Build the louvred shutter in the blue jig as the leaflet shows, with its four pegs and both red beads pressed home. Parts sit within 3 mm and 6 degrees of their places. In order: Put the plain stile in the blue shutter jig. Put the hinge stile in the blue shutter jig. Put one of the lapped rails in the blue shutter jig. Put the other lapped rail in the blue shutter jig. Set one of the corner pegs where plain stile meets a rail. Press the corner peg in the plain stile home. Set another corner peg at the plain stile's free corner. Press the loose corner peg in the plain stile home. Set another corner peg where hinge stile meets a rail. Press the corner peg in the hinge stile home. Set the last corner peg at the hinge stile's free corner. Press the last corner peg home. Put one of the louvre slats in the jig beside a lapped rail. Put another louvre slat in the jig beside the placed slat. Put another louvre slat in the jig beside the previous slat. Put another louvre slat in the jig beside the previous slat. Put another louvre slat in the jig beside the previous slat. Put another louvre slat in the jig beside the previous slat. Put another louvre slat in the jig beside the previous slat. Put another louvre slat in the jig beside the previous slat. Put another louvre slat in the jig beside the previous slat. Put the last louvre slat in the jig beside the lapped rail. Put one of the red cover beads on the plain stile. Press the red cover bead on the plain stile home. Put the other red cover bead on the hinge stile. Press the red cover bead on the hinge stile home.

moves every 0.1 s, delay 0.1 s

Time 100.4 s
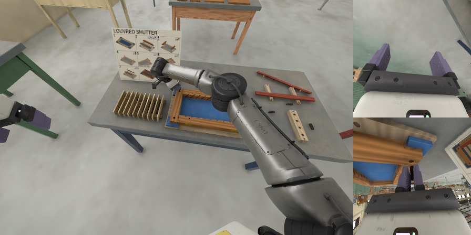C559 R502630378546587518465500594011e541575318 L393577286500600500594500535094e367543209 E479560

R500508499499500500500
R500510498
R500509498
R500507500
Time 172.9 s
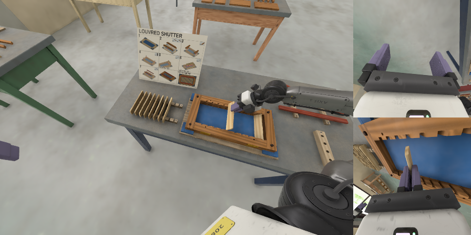C559 R574627336451586515582552475005e650556275 L385578262500600500584500554094e375543182 E467560

R551499488504500511500e513503452
R552500488503499510500e511511455
R551502488502499509500e509516458
R545505490502499507500
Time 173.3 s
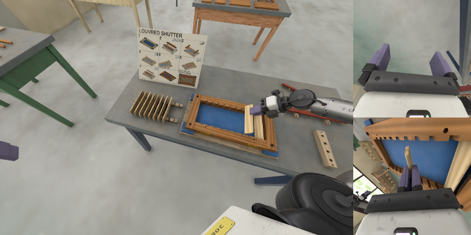C559 R596626330438576519573565478005e656556255 L385577262500600500584500554094e375543182 E467560

R538509491502500504500
R525513495
R513513498500500500500
R504508500
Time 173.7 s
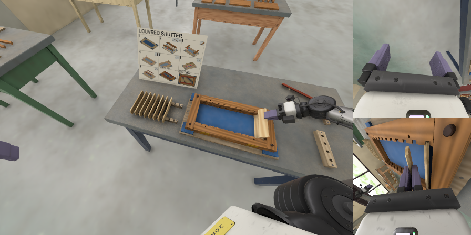C559 R612630327433571521568571479005e658561245 L385578262500600500584500554094e375543182 E467560

hold
R501500500500500500500
hold
R500500500
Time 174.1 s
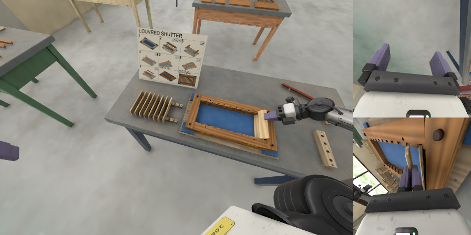C559 R613632326433571521568571479005e658562245 L385577262500600500584500554094e375543182 E467560

hold
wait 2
R496504501
R491509503
R485514505
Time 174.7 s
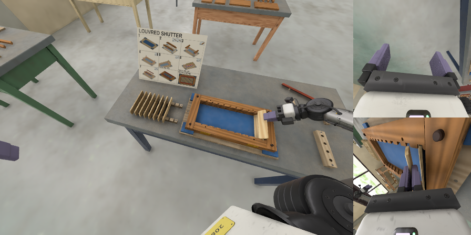C559 R612633327432571521568571479005e658562245 L385578262500600500584500554094e375543182 E467560

R483517505
R485516504
R488512503
R493507502
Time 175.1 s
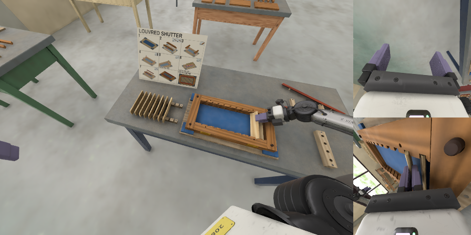C559 R606639329432571521568571479005e657564251 L385577262500600500584500554094e375543182 E467560

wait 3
R500500500500500500510
R500500500500500500508
hold
hold
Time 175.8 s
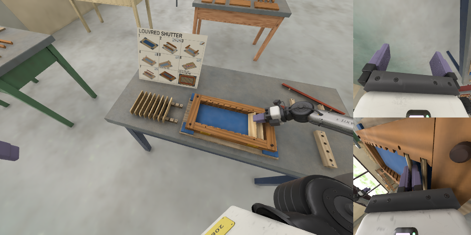C559 R605641329433571521568571479005e657565253 L385577262500600500584500554094e375543182 E467560

hold
hold
R502497500
R507493498
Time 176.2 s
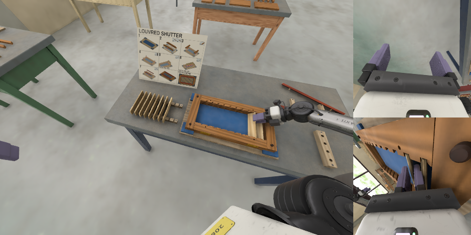C559 R605641329433571521568571479013e657565253 L385577262500600500584500554094e375543182 E467560

R506488498
R500485499e501495492
R486486502499499499500e499494503
R470490507499500497500e497491516
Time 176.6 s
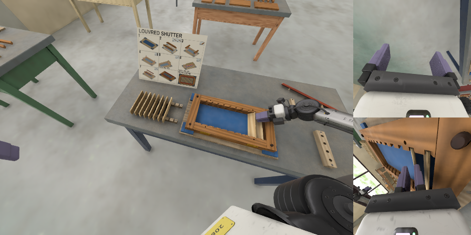C559 R606635329433571521568570479013e657563251 L385578262500600500584500554094e375543182 E467560

R458495510499500495505
R451496512498500493500
R448498511497500491500
R448498511497500490500e486495545
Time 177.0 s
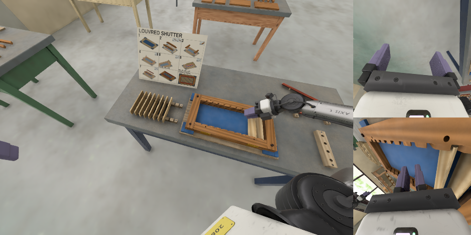C559 R588633333439577518574564478018e655558261 L385577262500600500584500554094e375543182 E467560

R448498512497500490500
R449498512497500490500
R449498512497500489500
R449497512497501489500
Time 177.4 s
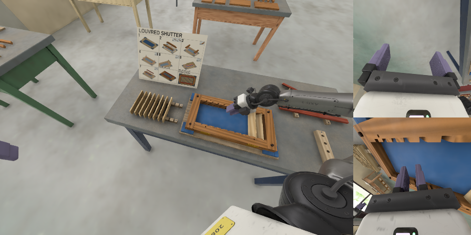C559 R566632338451586514583551476018e648559281 L385577262500600500584500554094e375543182 E467560

R449497512497501489500
R448497512497500489500
R448498512497500489500
R449497512497500489500e451528545
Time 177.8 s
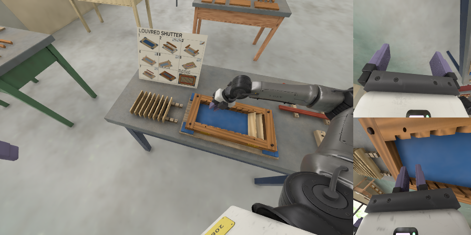C559 R545631343466593510590536473018e636573301 L385577262500600500584500554094e375543182 E467560

R449497512497500489500e444522543
R449497512497500489500e441518539
R449498511497500489500e438516534
R449497511497500489500e435510530
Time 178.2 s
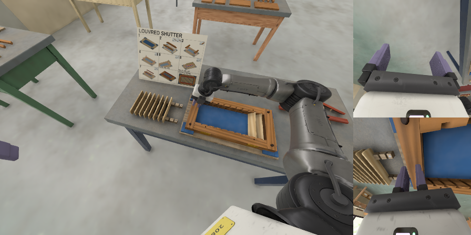C559 R523630348481598506594520472018e613583319 L385577262500600500584500554094e375543182 E467560

R449497511497500490500
R449498511497500491500
R451502511498500492500
R455507510499500494500
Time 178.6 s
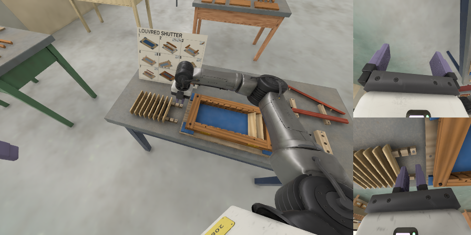C559 R502629353495600501596505471018e586587330 L385577262500600500584500554094e375543182 E467560

R465511507
R479513505500500499500
R491511503
hold
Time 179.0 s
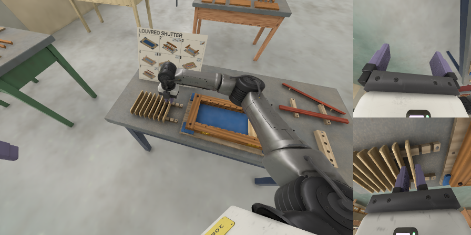C559 R489633356500600500596500471018e568588332 L385577262500600500584500554094e375543182 E467560

hold
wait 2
R500501500
hold
R500500500
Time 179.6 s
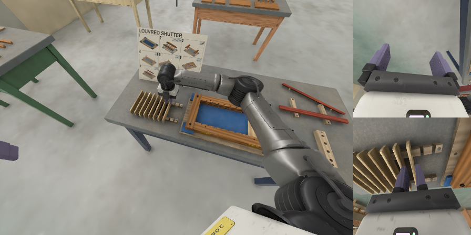C559 R489634356500600500596500471018e567589332 L385577262500600500584500554094e375543182 E467560

hold
R500502500
R500506500
R500510500
R500513501500501499500
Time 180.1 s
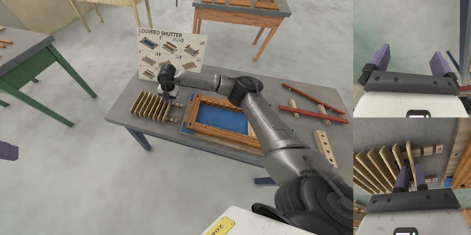C559 R489635356500600500596500471018e567590332 L385577262500600500584500554094e375543182 E467560

R500514501
R500513500
R500509500
R500504500
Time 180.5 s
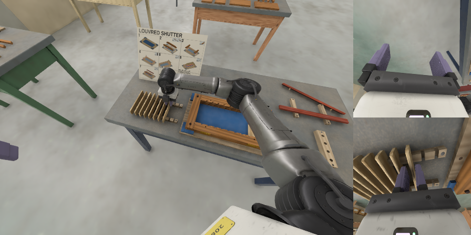C559 R489640356501600500596499470018e566592331 L385577262500600500584500554094e375543182 E467560

hold
R500500500500500500482
hold
hold
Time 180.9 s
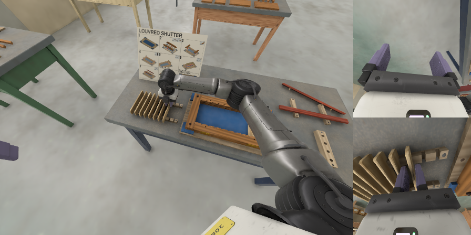C559 R489642356501600500596499470018e566592331 L385577262500600500584500554094e375543182 E467560

hold
hold
hold
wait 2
R500492500
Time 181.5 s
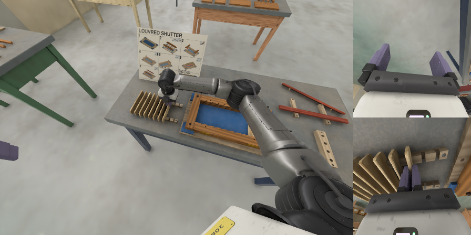C559 R489642356501600500596499470005e566592331 L385577262500600500584500554094e375543182 E467560

R501483500
R505474499
R512471497500500501500
R527474494500500503500
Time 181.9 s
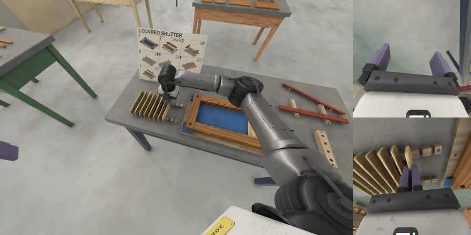C559 R490634356500600500596500470005e567590332 L385577262500600500584500554094e375543182 E467560

R541481491501500505500
R551489488502500507500
R555495487502499509500
R555499487503499511500
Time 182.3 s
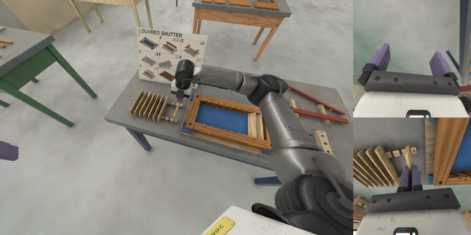C559 R507626352492600503595509471005e586586330 L385577262500600500584500554094e375543182 E467560

R555500487503500512500
R556501487503500512500
R556500488503500512500
R555500488503500512500
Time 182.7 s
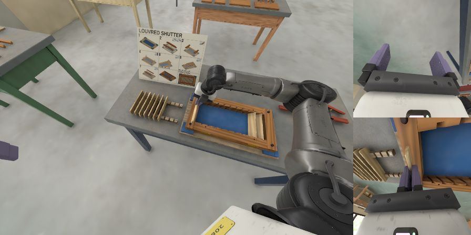C559 R530626346475597508592526472005e616583318 L385577262500600500584500554094e375543182 E467560

R555500488503500512500
R555500488503500512500
R555500487503500512500
R555499487504500512500e533463445
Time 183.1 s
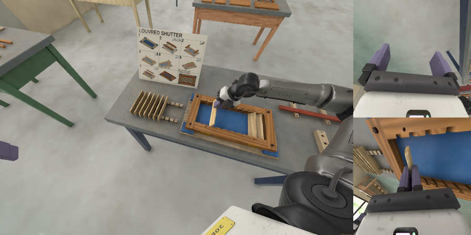C559 R553626341459590512586543474005e639570297 L385577262500600500584500554094e375543182 E467560

R555499488504500512500
R555499488503500512500
R556500488503500512500
R555499488504500511500e516499448
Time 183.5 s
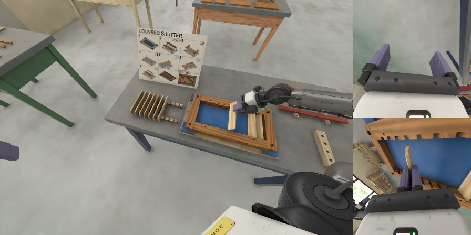C559 R577626335444581517577559476005e651556274 L385578262500600500584500554094e375543182 E467560

R554501488503500510500
R550505488502499508500
R543509490502499505500
R529512494
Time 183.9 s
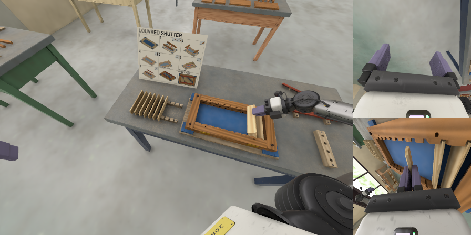C559 R599627330433572520569570479005e656557254 L385577262500600500584500554094e375543182 E467560

R515514497500500501500
R505510499
hold
hold
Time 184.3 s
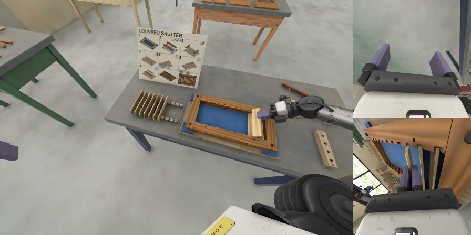C559 R605632329432571521567571479005e657561250 L385577262500600500584500554094e375543182 E467560

hold
hold
R496504501
R491509503
R487514504
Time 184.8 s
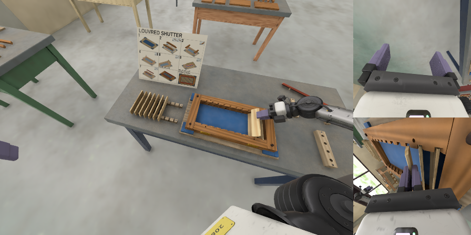C559 R604633329432571521568571479005e657561251 L385577262500600500584500554094e375543182 E467560

R484516505
R485515504
R488512503
R494507502
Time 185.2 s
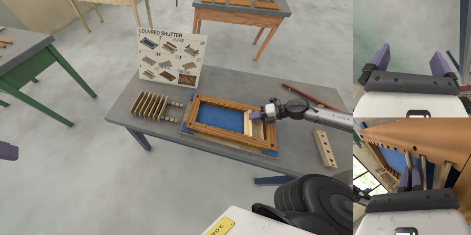C559 R598639331432571521568571479005e656562257 L385577262500600500584500554094e375543182 E467560

Re500504501
hold
hold
R500500500501499500510
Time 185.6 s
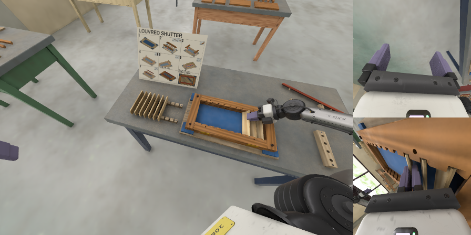C559 R597640332432571521568571479005e656564259 L385577262500600500584500554094e375543182 E467560

R500500500500500500508
R500500500500500500500
hold
R501499500
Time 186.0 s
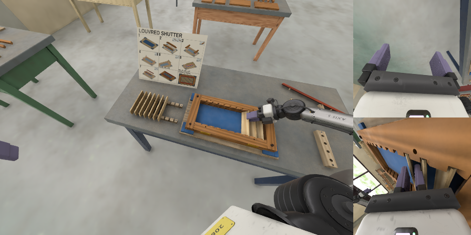C559 R597640332432571521568571480014e656564259 L385577262500600500584500554094e375543182 E467560

R505495499
R508490497
R501486498
R489484501499500499500
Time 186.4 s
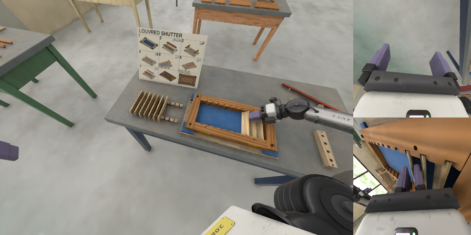C559 R599637331432571521568571480013e656563257 L385577262500600500584500554094e375543182 E467560

R471488507499500497500
R457493510499500495505
R448496512498500493500e487492543
R445497512497500491500e484497547
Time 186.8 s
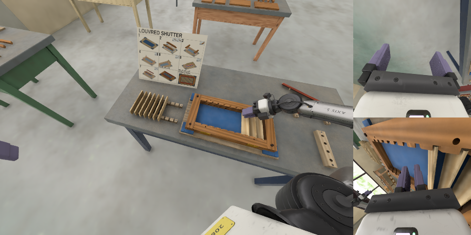C559 R586633334436575520572567479013e655558263 L385577262500600500584500554094e375543182 E467560

R444498512497500489500e482508548
R445498512496500488500e480518548
R446497513497501488500
R446497514497501489500
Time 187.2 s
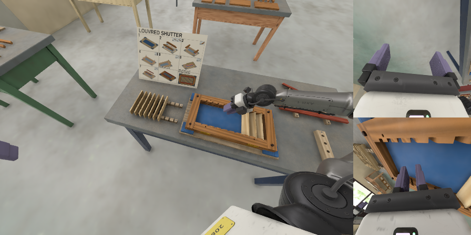C559 R562632339449585515581553476018e647561283 L385577262500600500584500554094e375543182 E467560

R445498513497501489500
R445497513496500488500
R445497512496500488500
R445497513497500488500
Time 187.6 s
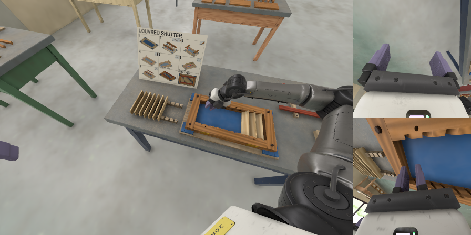C559 R539631345464593510589537473018e633575304 L385577262500600500584500554094e375543182 E467560

R446497512497500488500e438521542
R446497512497500488500e434513538
R446497512497500488500
R445497512497500488500
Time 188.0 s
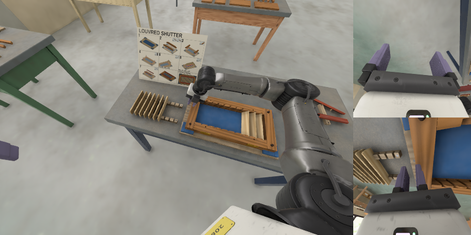C559 R517630350481598506594520472018e607585322 L385577262500600500584500554094e375543182 E467560

R445498512497500489500
R446498512497500490500
R450503511498500492500
R455508510499500495500
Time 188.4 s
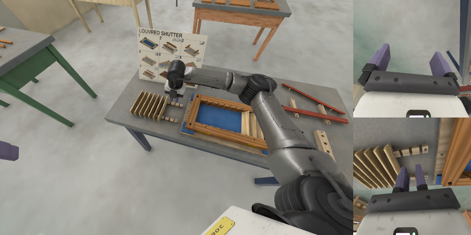C559 R494629355497600501596504471018e577587332 L385577262500600500584500554094e375543182 E467560

R469513507
R483513504500500499500
R494510503
hold
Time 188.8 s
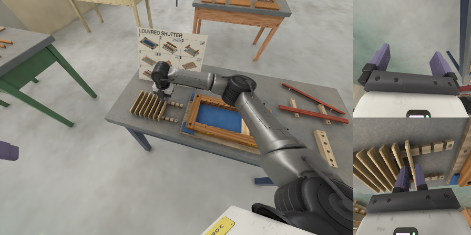C559 R482634358501600500596499471018e560588332 L385577262500600500584500554094e375543182 E467560

hold
hold
hold
R500504500
R500508500
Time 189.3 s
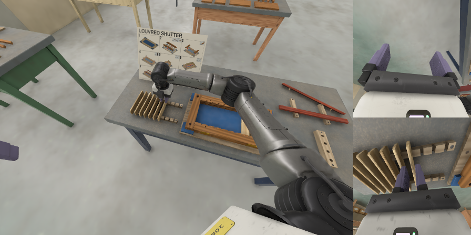C559 R482634358500600500596500471018e559589332 L385577262500600500584500554094e375543182 E467560

R500512500
R500514501
R500514501
R500511500500501500500
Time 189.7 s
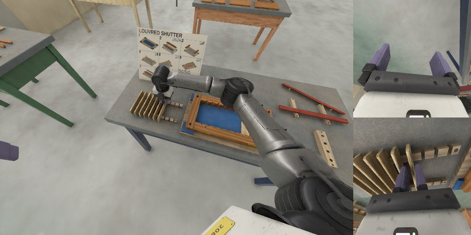C559 R482639358500600500596500471018e559591332 L385577262500600500584500554094e375543182 E467560

R500506500
hold
hold
R500500500500500500482
hold
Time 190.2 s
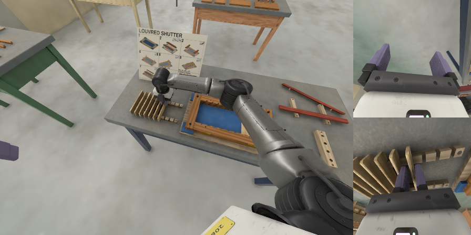C559 R482641358500600500596500471018e559592331 L385577262500600500584500554094e375543182 E467560

hold
hold
hold
hold
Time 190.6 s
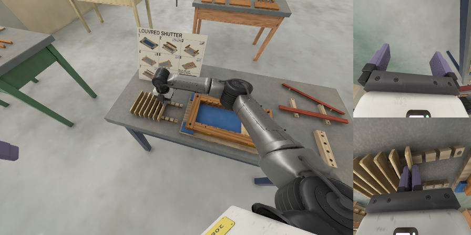C559 R482641358500600500596500471005e559592331 L385577262500600500584500554094e375543182 E467560

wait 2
R500493500
R500484500500500500500
R505474499
R512470497500500501500
R527474494501500503500
